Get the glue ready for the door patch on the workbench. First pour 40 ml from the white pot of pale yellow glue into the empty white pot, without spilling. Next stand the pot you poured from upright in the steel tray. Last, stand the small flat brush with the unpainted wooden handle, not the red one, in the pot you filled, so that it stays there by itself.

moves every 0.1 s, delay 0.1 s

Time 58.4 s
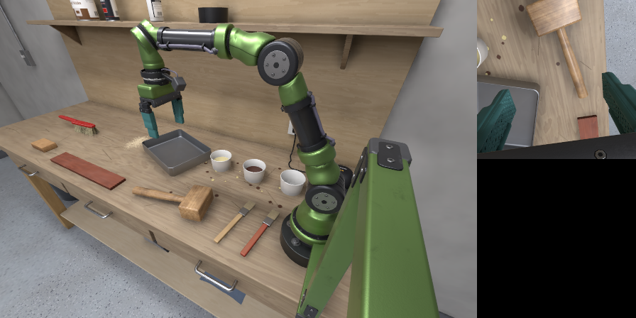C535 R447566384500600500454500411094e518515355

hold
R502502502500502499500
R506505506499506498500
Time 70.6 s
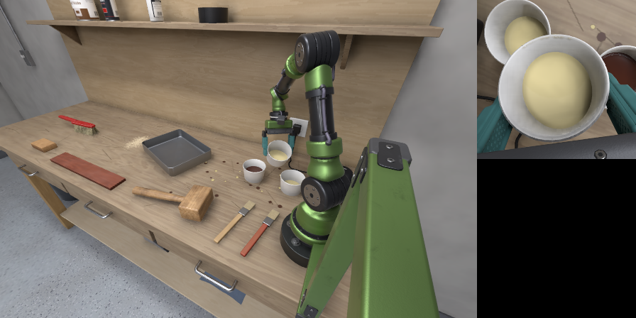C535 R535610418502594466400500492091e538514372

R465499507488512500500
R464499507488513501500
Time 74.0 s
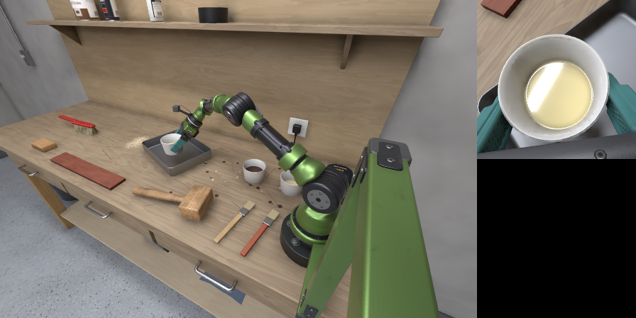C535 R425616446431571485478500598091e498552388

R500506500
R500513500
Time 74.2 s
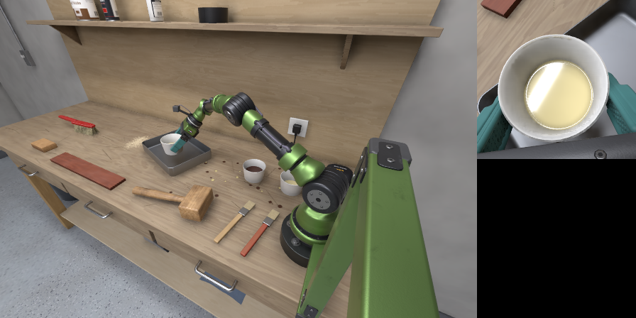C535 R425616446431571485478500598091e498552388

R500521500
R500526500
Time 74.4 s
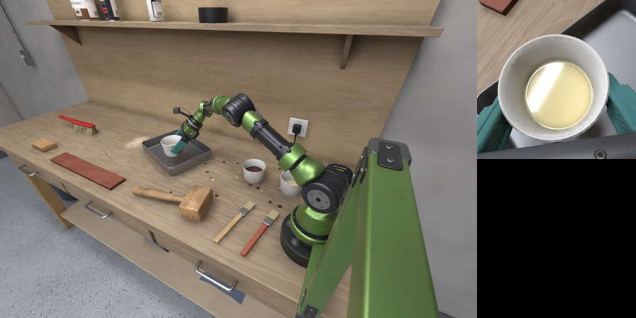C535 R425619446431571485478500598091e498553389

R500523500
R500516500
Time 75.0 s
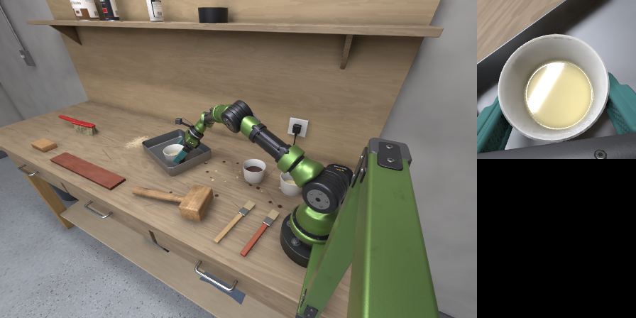C535 R425631446431571485478500598091e497559391

hold
hold
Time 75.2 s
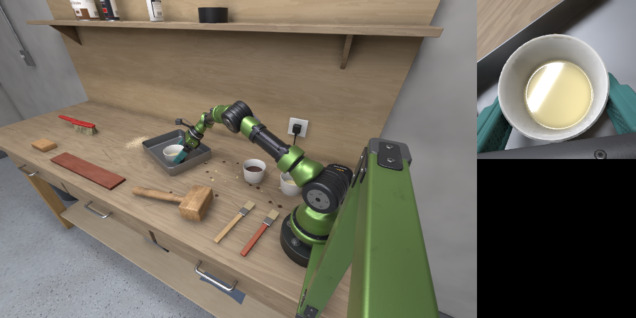C535 R425631446431571484478500598091e497559391

R500500500500500500503
hold
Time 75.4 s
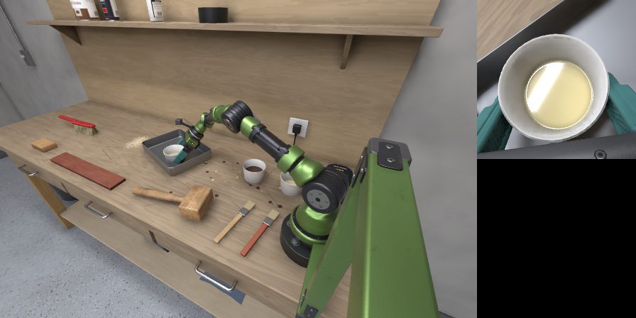C535 R425631446431571484478500598091e497559391

hold
hold
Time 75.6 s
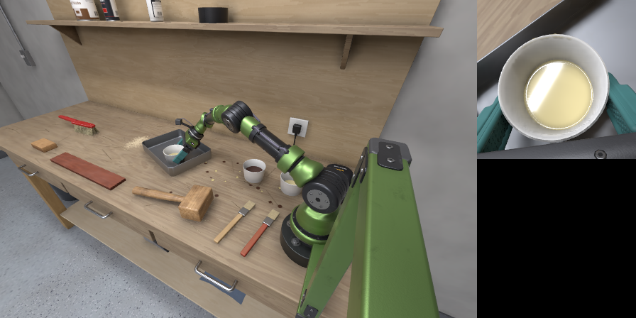C535 R425631446431571484478500598091e497559391

hold
R500500500
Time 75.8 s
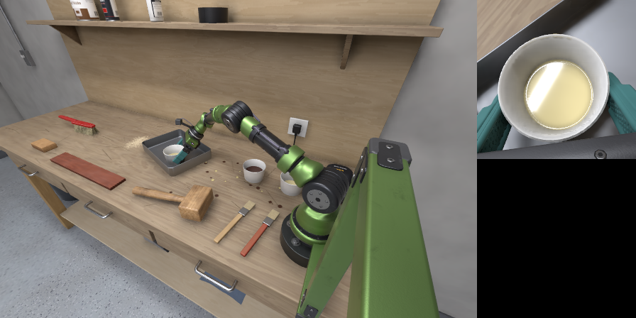C535 R425631446431571484478500598094e497559391

hold
hold
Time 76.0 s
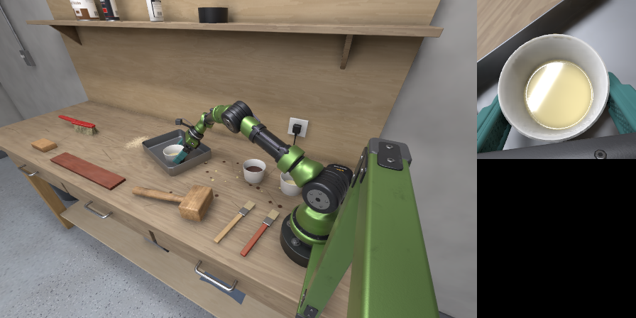C535 R425631446431571484478500598094e497559391

R506494501e500496498
R513487503
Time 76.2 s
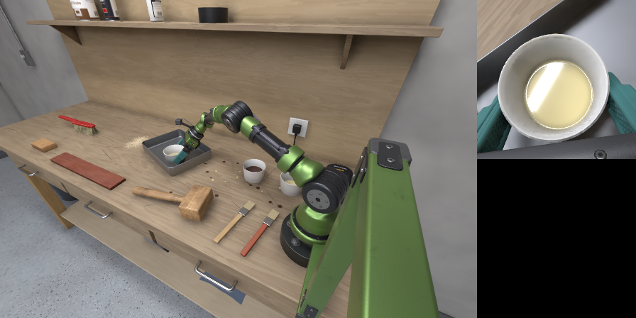C535 R425631446431571484478500598094e497559391

R520480505
R525475504500499500497
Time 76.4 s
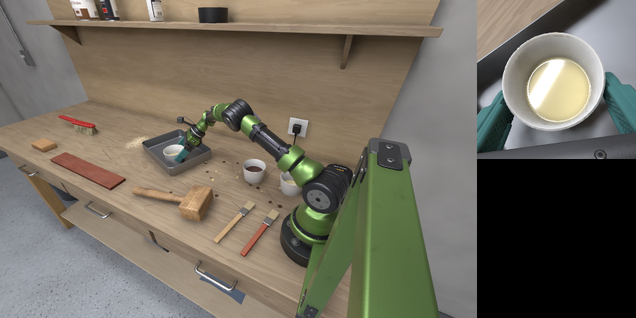C535 R427629446431571485478500598094e498557390

R528476496500498498500
R528481485501496495500
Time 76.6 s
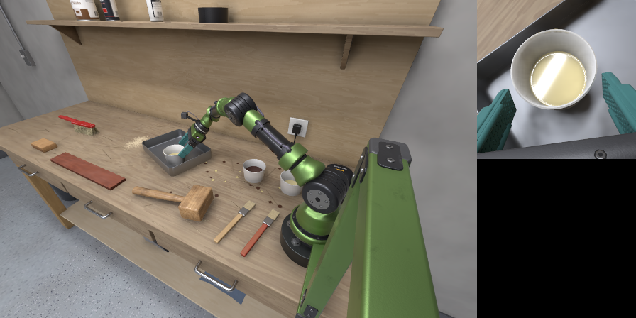C535 R433622447431570484478500597094e500552390

R526489470502493492500
R525496459503491490497
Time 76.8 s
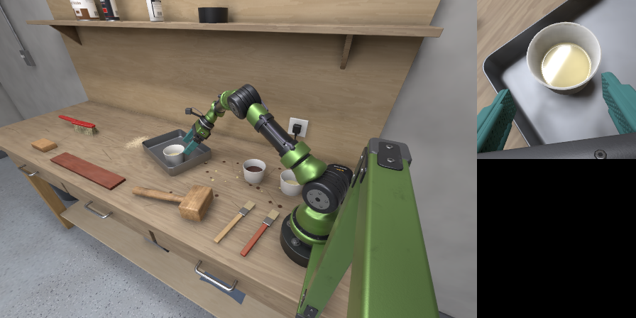C535 R439618444433573483475500597091e502545387

R525499453503490489500
R525499452503490489497
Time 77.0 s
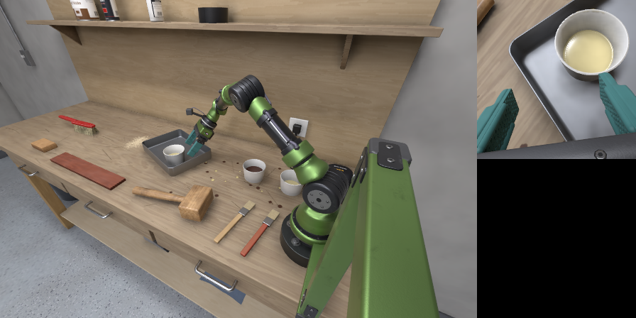C535 R444617438438576482471499596088e503538381

R525498453504490489500
R525498454504490489497
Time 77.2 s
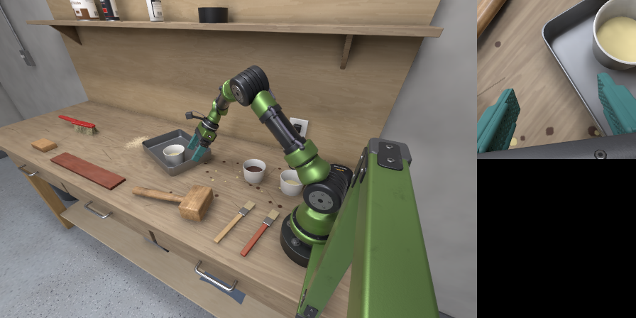C535 R451616425448583479462500593085e505531374

R525498454505489490500
R525498454505489490497
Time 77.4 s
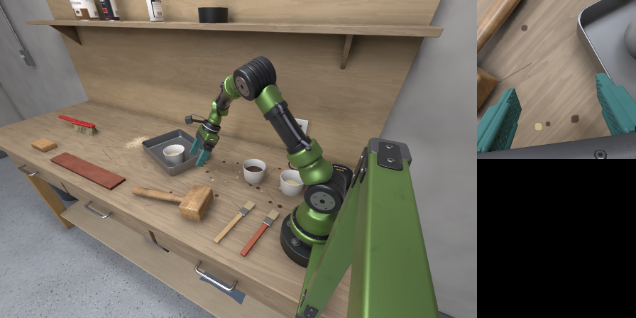C535 R456616415456587479456500590082e508525366

R525498454505490490500
R525498454506490490497
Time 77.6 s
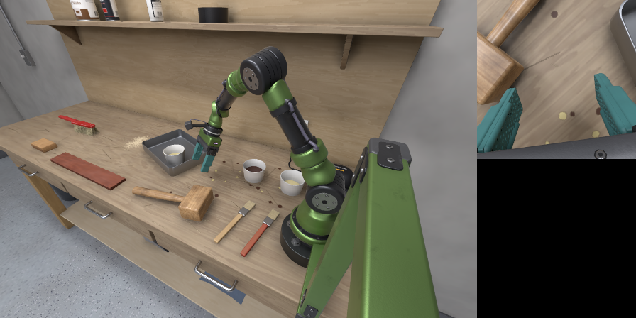C535 R461615407462590479450499587079e512520359

R525498455506490490500
R525497455506490490497
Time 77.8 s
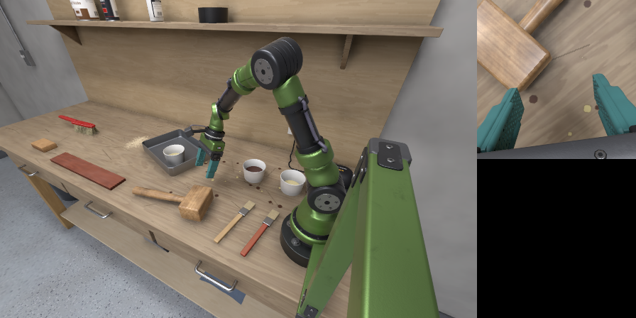C535 R468615395472594481442499582076e517515352

R525497455507490491500
R525499456508490492497
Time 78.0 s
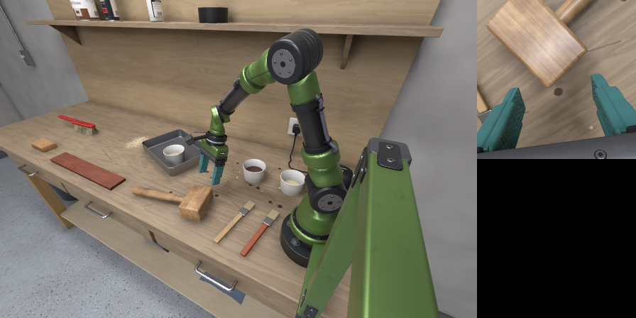C535 R473614385480597483436500577073e525511347

R524504456507491492500
R523509457507491492497
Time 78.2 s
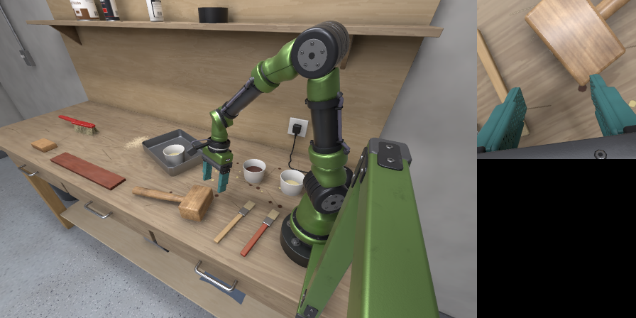C535 R479614375487598488430499572070e534509344

R522515460507492493500
R520519464506493495497
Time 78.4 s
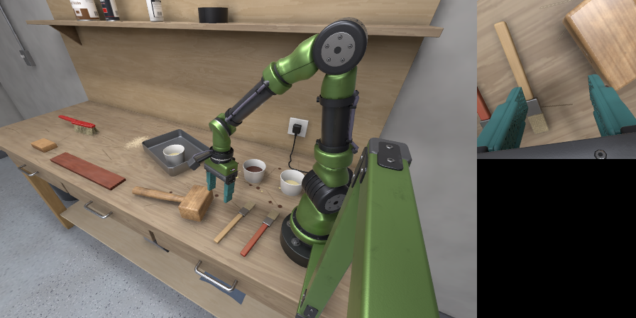C535 R484616365493600493426500567067e540507343

R514517473504495496500
R509512484502497498497
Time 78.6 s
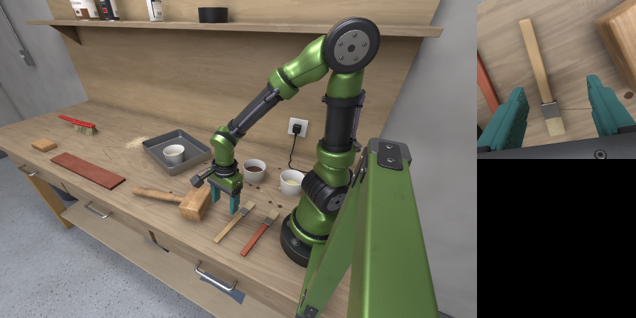C535 R489620357498600498422499563064e542507342

R505506493
R501502497500500499497
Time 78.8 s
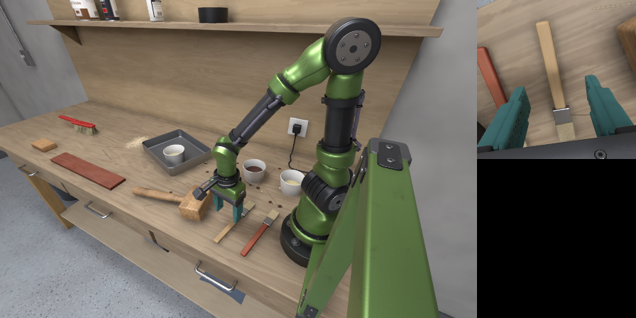C535 R491623353499600500420499561061e541507341

hold
R500500500499500500497
